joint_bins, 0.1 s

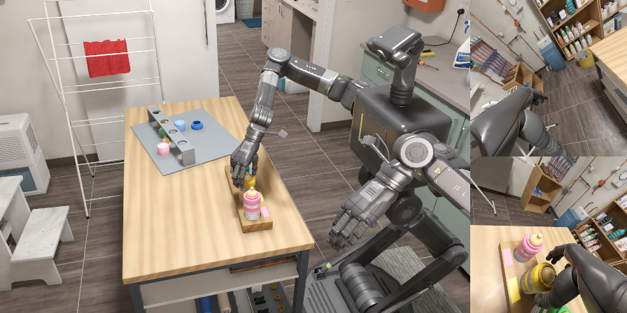R joints 113 43 -118 114 -106 40 -140, 471 -101 125, 1 0 -100, 76 64 0, 70, tips 15 4 124, 24 89 126, 6 89 125, -10 41 65, -21 39 59. L joints 95 88 -52 126 84 -98 48, 349 397 316, 0 0 -100, -97 -24 0, 96, tips 15 12 123, 21 -106 124, 4 -106 125, -13 -107 122, -28 -104 102. Torso joints 276. Base. Camera 738 960 950, -17 -81 -55, -98 22 -2

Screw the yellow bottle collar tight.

128 128 128 128 128 128 128 178 128 131 128 128 126 128 129 125 128 128 128 128 128 128 128 128 128 128 128 128 128 128 255 128 128 128 128 128 128 128 128 128 128 128 128 128 128 128 128 128 128 128
